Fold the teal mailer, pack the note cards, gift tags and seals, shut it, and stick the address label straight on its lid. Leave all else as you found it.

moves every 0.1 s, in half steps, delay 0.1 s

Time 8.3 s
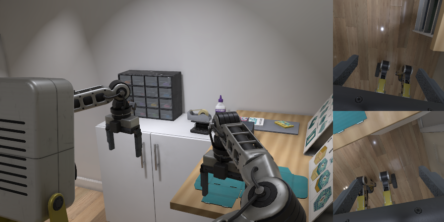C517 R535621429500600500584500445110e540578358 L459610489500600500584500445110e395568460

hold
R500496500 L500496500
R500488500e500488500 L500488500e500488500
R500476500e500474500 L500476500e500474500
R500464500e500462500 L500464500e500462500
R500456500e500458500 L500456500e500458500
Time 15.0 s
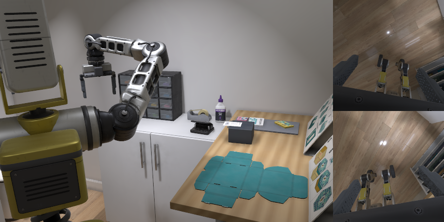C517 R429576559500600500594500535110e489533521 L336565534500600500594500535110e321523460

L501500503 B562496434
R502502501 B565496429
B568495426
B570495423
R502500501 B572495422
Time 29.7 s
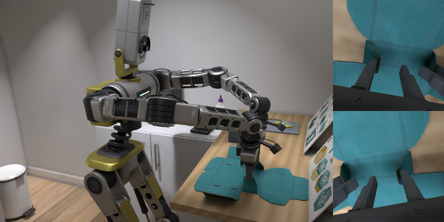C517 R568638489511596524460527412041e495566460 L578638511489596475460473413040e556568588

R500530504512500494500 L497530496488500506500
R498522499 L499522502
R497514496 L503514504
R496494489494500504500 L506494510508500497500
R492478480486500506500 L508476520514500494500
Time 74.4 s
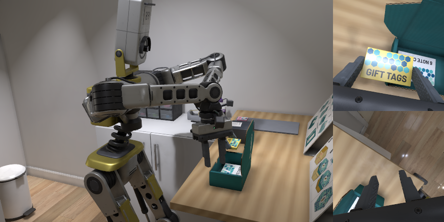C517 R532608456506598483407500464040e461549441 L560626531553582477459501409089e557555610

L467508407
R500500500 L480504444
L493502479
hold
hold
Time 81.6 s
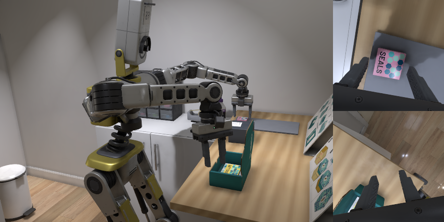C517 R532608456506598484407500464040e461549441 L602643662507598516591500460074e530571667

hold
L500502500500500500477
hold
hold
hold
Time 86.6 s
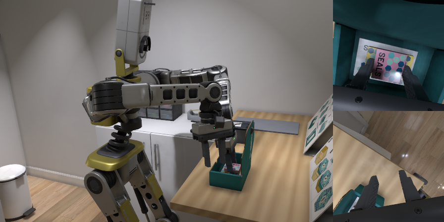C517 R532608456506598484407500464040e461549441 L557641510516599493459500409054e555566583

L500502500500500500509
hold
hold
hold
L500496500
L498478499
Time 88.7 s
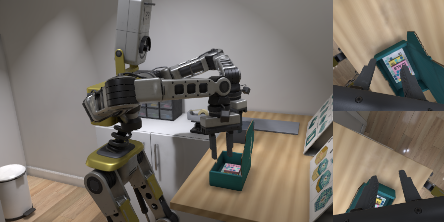C517 R540605465503599487402501481040e471547446 L564609532508600501549497413046e555549603

R555492547515574501500 L556480494497422510500
R560500542515570501500 L559492479498430508500
R554506531512550499500 L552502476498456504500
R541508520505526498500 L539504479
R523506511 L520502490
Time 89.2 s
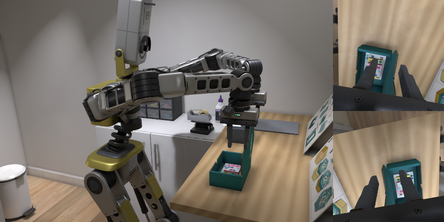C517 R554604476498600500409499541040e486547457 L578604530499600501591501459040e554550598

R509502504501502498500 L506500496500502500500
hold
R498500499500500500500
hold
hold
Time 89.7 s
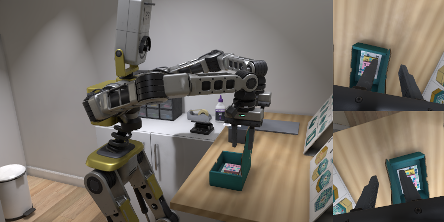C517 R557605478499600501410499544040e488548459 L580605529499600501591501459040e554551595

R501524498500498500500 L500524500
R503548499501498503486 L500548500501500503485e505518498
R503552499501498503500 L500552500e504514497
R500538500500498500494 L500538500500500500493e504514500
R497520501 L498518499e503510504
R500506500500500500480 L500506500500500500480e501506503
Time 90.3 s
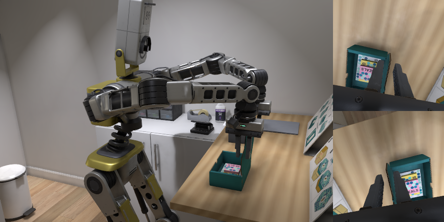C517 R558614477498600501410498543021e489552458 L581614529498600501591502459020e555554595

Le498496499
R499500502500506500500 L499502502500496500500
R491500505499530497500 L492500503499470497500
R484500510497556496500 L482500505499442497500
R482500514497570496500 L478502505497428496500
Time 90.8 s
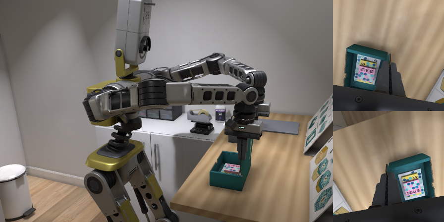C517 R557615478499600501414499551002e489552458 L580614529499600501594501467002e555553596

R484500515500574496500e487476498 L477502502497426496500
R487502518500574496500 L479502499497424496500
R489500519500574496500 L479502497497424496500
R490500520500574496500 L478502494496424498500
R492502521503574495500 L479502492495426497500
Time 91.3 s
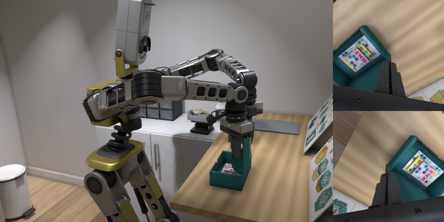C517 R553615482503600499463502593002e485547457 L574615529503600499594498533002e554549599

R497502521503574495500 L480502490495426497500
R499502520503572495500 L484502488495424497500e492480489
R499502520503572495500 L487502485494424499500e491480487
R499502520503568490500 L486504487492430494500e489478490
R490510517493544472500 L481512498484456477500
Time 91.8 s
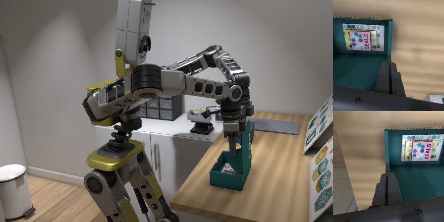C517 R552615487507600497529501596002e485542459 L569615527507600497552499585002e553545598

R476518513483518456500e464464492 L474520508480484459500
R468526511478502449500e466472488 L471526515478498449500
R471528508478498449500e480480499 L472528516480502448500
R474532508477498451500e502492510 L475532515480502448500
R477536507474498452500e523520507 L481536513480502448500e508518466
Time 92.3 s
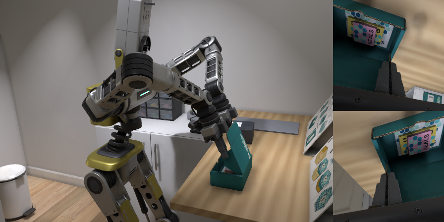C517 R546620491542589481545498589002e478535458 L563620528541589482536502593002e548535600

R480538504475498450500e541566489 L484536510480502448500e525556457
R486540502475498450500e548606479 L489538508480500448500
R490530502483498461500e540594490 L491528505484500459500
R496516500493500479500e521548497 L496514500491500478500
hold
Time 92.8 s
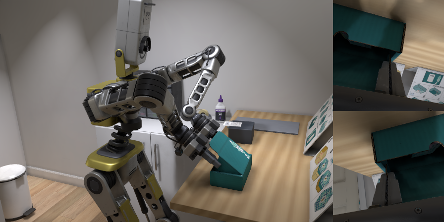C517 R542629493575558467541499591002e488551457 L558629530574558467540501592002e550546587

hold
R500502500
hold
hold
R500502500500500500510
hold
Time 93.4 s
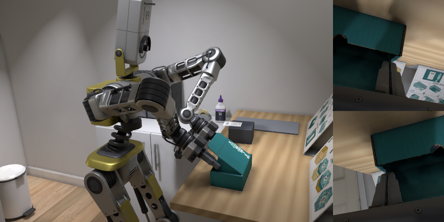C517 R542629493576555466541498591002e488552457 L558629530576556466540501592002e550547585

hold
hold
R488488503
R464472509
R459470502
R475482479499496502500
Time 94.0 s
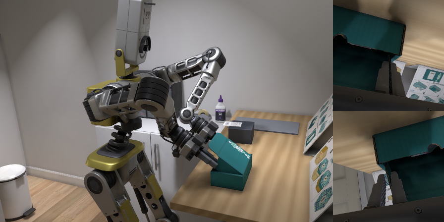C517 R538627494576556466541498591012e487551457 L558629530576556466540501592002e550547585

R492488456497482507500e420490439
R498480448492458512500
R498470454490442517500e342470428 L500500500
R499456475489436519500e350474452
R503448493489438519519e382474477
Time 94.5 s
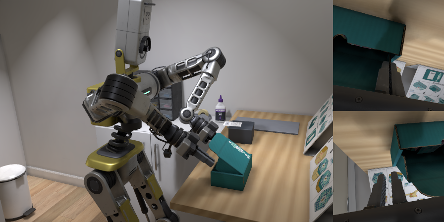C517 R534621484578561484516506598012e462546443 L558629530576556466540501592002e550547585

R508452506491446514500e433458505
R512462512493456510500e473458518
R514472513493462510500e492468516
R514476513495464511500e500476513
R516480517493464510523e512482512
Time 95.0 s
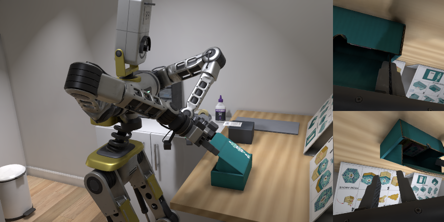C517 R537610485570570513470512595031e445537442 L558629530576556466540501592002e550547585

R524488523492462512500e528506502
R529496527492458512500e537536487
R530500530492456512522e546552482
R536500535490446515500e568550493
R543500545489434519523
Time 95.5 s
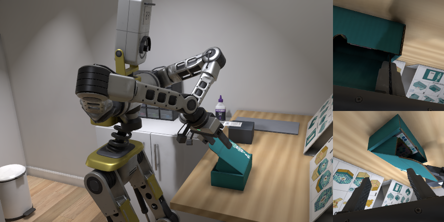C517 R543607490555578530438513577076e453541442 L558629530576556466540501592002e550547585

R545508553490438517500
R543518554492452512503
R532524544497474505500
R520528532499490502500 L500500500500500500510
R507518517
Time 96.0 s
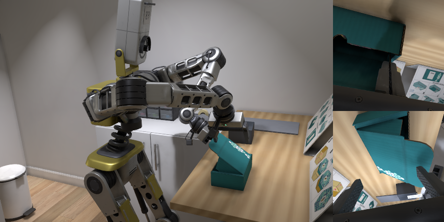C517 R554610503526586543409507541102e476549448 L558629530576556466540501592002e550547585

R502508505
hold
hold
hold
L497498501
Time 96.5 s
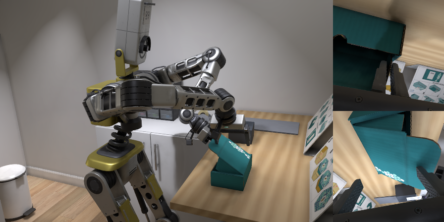C517 R555612505526586543409507540102e478550449 L558629530576556467540501592012e550547585

L481484513
L465468523
L473474523
L497490521502502501500
L516500521513524506500e509486573
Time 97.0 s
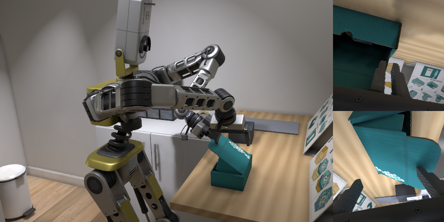C517 R555612505526586543409507540102e478550449 L553625534576556466540501592012e550544587

L522502524528552511500e515490638
L524504525538568514500e506492667
L524504523540572515500
L520502514531564513500
R500500500 L515500505523550511500
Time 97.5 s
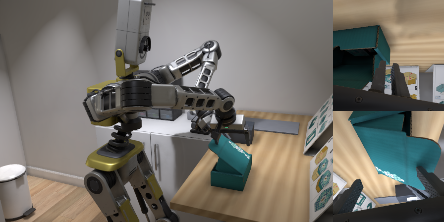C517 R555613505526586543409507540102e478550449 L559626540552572454575487564012e550540617

L516502503522542509500e481470513
L516502503521540508488e492492512
L513502500521540508500e498498504
L514502494519538507500e502500492
L512504488519538507500e512518494
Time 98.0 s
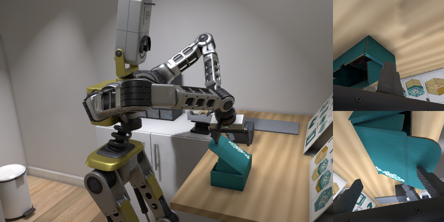C517 R555612505526586543409507540102e478550449 L563626541526585454595485526000e546533622

L511506490521540508500e525546503
L509510486529550509500e539572497
L507514481534562512500e542574469
L501516476530558512500
L493516472522548510500
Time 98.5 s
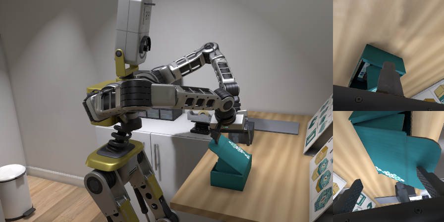C517 R555612505526586543409507540102e478550449 L566628538502595469598492482000e553546619

L492516474513528506500
L496516480505512503500
L497526488
R500502500 L496542494
R488522506 L499536497
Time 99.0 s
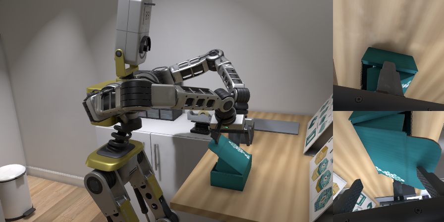C517 R555612505526586543409507540102e478550449 L565633532491598481591501459000e556552607

R474550512
R469566514e495508493
R470564512499500497500
R476556508494500488500
R481552507490500480500e496494500
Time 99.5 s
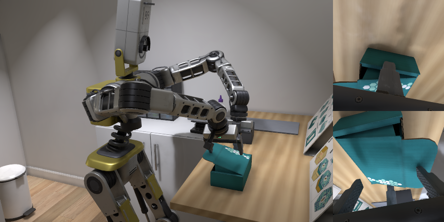C517 R549624508527586543409509540102e477552448 L565634531491597480591500459000e556553607

R489542504488500474500e498490504
R492534503489500472500e497492501
R495530502488500474500e501508498
R497534501488500474500e499534488 L502526501
R501524498490500480500e493544481
